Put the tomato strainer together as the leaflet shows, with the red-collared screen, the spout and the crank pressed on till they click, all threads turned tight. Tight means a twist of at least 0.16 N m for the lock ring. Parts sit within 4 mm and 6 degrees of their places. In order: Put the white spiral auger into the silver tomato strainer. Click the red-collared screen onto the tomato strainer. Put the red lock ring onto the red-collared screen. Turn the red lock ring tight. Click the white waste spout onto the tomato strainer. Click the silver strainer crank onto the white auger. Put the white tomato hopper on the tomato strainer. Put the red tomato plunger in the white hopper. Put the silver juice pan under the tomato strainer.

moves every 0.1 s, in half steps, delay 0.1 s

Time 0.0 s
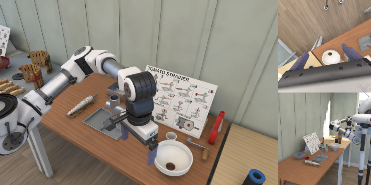C534 R505625353500600500435501576110e454586426

hold
B500498505
B500492518
B500485535
B501479550
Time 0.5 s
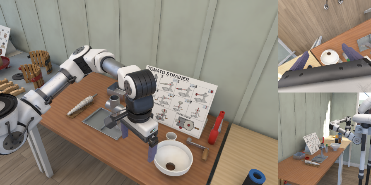C534 R505625356501600500432501573110e453586427

B502475559
B502474562
B501475559
B501479550
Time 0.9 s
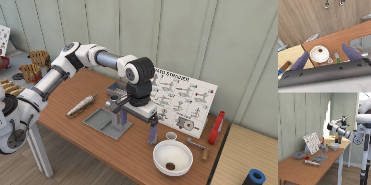C534 R505626373500600500421501562110e441586435

B500485536
B500493519
hold
hold
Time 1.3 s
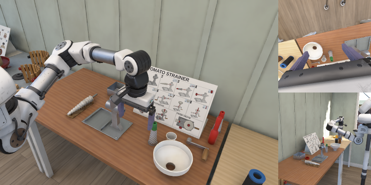C534 R503626384500600500415501552110e432586439

hold
hold
hold
R497502503500500500460
R482510525500500500460
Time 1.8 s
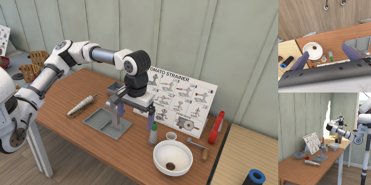C534 R502625384500600500415501552110e432586439

R463520549502500502460
R445528574
R434534588502500502460
R429538593501500504469e391512524
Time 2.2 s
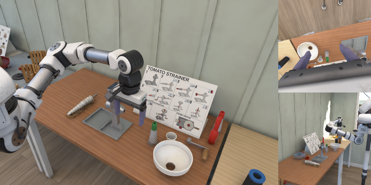C534 R497629392500600500415500553096e422590444

R429538593e385500512
R427536595503498503500
R429538595503498505500e401524503
R429538593e404502490
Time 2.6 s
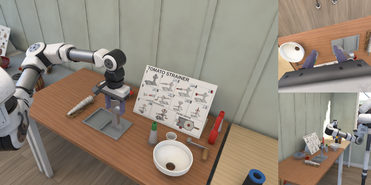C534 R480638415498600502415497552058e398594448

R429538593501500504500e405502486
R429536595503500505500e417516486
R431538596
R432538596503500503500
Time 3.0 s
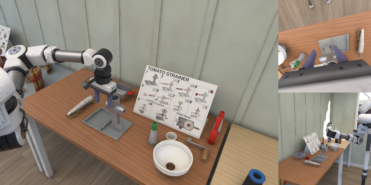C534 R466645433495600502415495552058e377597446

R434538596503500505500
R436538599
R438538601503498503500
R441538602
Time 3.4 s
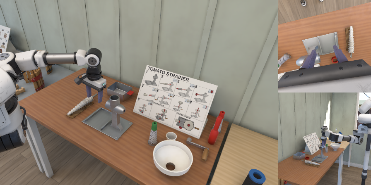C534 R449655458492600504415491552058e364604443

R444540600502500502500
R445540603
R448540601
R452536592
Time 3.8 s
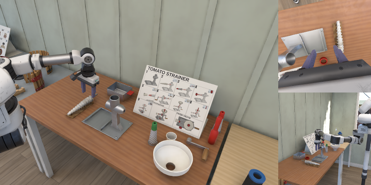C534 R437663480491599504415490552058e359609441

R459530579
R473522560
R483514539
R494504519
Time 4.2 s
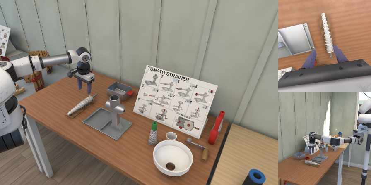C534 R428670496491599504415490551058e359613441

hold
R502500500
hold
hold
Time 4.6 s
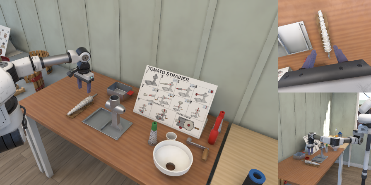C534 R426671500491599505415489551058e359613442

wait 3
R491522494
R482546488
R475566484500502498500
R473576482
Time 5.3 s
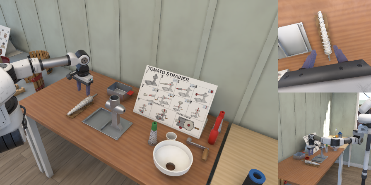C534 R424676499491599505415489551058e357615441

R475576484
R482568490
R489556496e495536495
R494546501
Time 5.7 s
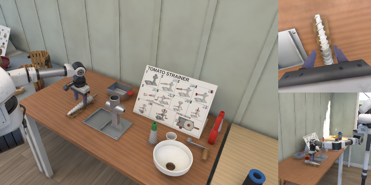C534 R419692495492599506415490552058e352623438

R496534501
R498520500
R498508500
hold
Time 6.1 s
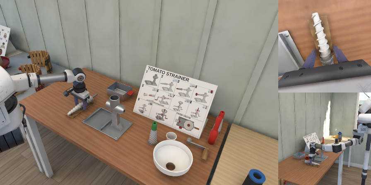C534 R418700495492599505415490552058e352628437

hold
R500500502500500500460
R500500502500500500460
R502500500500500500460
hold
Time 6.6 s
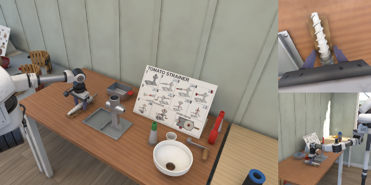C534 R418700496492599506415490552056e352628437

R500500500500500500460
R500500500500500500464
hold
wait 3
R500478500
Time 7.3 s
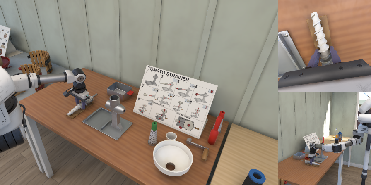C534 R418700496491599506415490552035e352628437

R500458500500498500500
R500456498500482498500
R501464494503464497500
R502472492505450497500
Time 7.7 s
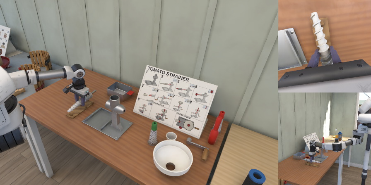C534 R418693495492600505411490544035e351625437

R500480490503440497500
R503482486503434495500
R503480484505434495500
R504478482505434497500e491502494
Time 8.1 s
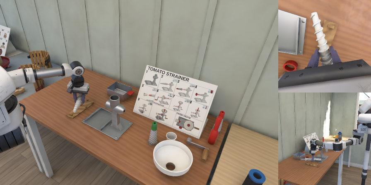C534 R419688493493600505400493499035e350623436

R504478482503434497500e491502494
R504478482503434497500e491500494
R504478482503434497500e491496494
R504478482503434495500e493502494
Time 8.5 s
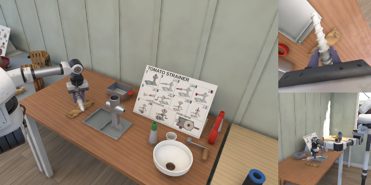C534 R419684489493600504410496456035e348623435

R503478484503434497500e493502494
R503480484503434497500e497498497
R501480484503434497500
R501480484503434497500
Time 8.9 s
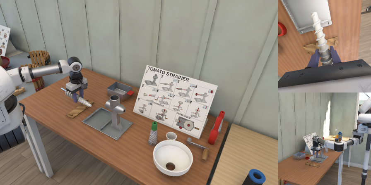C534 R420679485495600503448500415035e347623434

R503480486503434497500
R503482486503434497500
R503484486500434498500
R503484488500434498500
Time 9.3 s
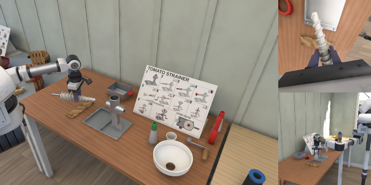C534 R421675482496600503496503400035e345622433

R503484488501434496500
R503484488503434497500
R503486488502434498500
R502486490500432498500
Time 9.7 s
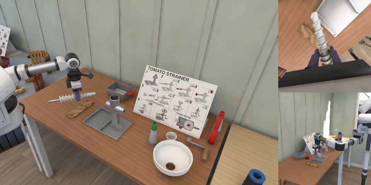C534 R421672480497600502539503408035e344621432

R500488492500432498500e497506497
R500488492500434498500
R502488490500434498500
R502488490500434498500
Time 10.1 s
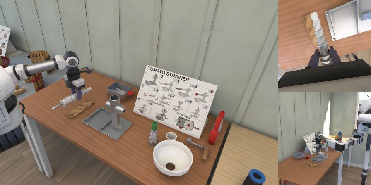C534 R421669477498600502583502444035e344621432

R502488490500434498500
R502488492498434498500
R502486492498436500500
R502486490500440500500
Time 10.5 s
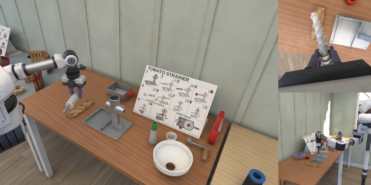C534 R422666475499600500600501491035e343620431

R504488491500448500500
R502490492500462500500
R501492494500476500500
hold
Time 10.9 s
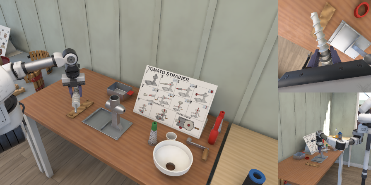C534 R422664474499600501597501526035e343618431

R500498500498498500500
hold
hold
hold
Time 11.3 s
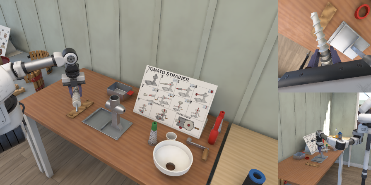C534 R422663473500600500596501528035e343618431

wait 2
R503504507500482498500
R507506514502462498500
R512510521502448500500
R515514526500440500500
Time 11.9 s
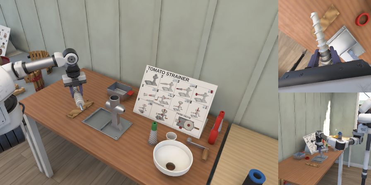C534 R423664475500600500591500541035e344618432

R518516528500434500500e521512517
R523516527502436500500
R524514521502454500500
R525510516500474500500
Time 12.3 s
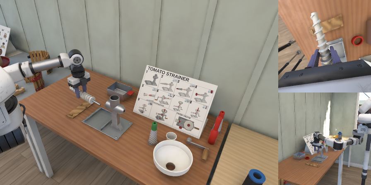C534 R428668481500600501558499581035e349619436

R527508508
R529506498
R535502487
R541500480
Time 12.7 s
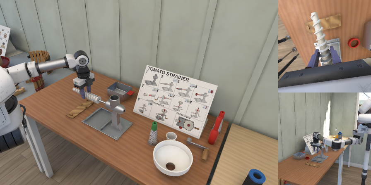C534 R434670482500600501552500585035e354620439

R544500475
R543500472
R533498478
R521498486
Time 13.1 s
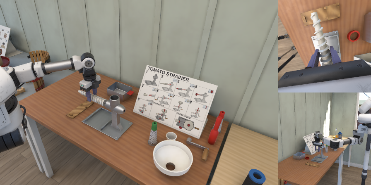C534 R443670477500600501553499585035e359619442

R511500494
R504500499
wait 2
R500498498
R505498495
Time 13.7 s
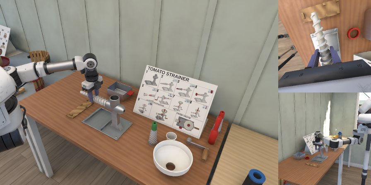C534 R445670476500600501553500585035e361619443

R509500494
R509500494
R509500494
R509498494
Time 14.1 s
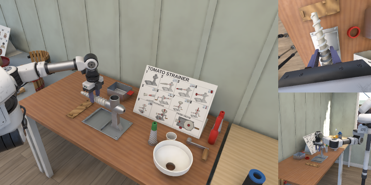C534 R447670474500600501552500585035e362619443

R509498494
R509500494
R511500494
R509500494
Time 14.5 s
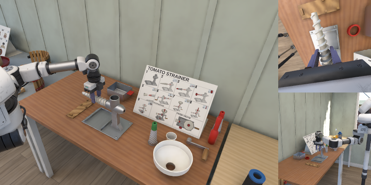C534 R449670473500600501553500585035e363619444

R509500494
R509498494
R509498494
R509500494
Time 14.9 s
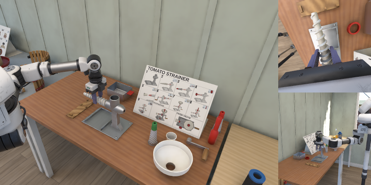C534 R451670472500600501553500585035e365619445

R509500494
R509500496
R509498496
R509500494
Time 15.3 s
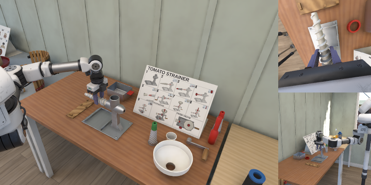C534 R453670471500600501553500585035e366619445

R509500494
R509500494
R509498494
R509498494
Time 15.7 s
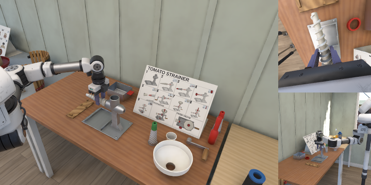C534 R455670469500600501553500585035e368619446

R509500494
R509500494
R509500496
R509500496
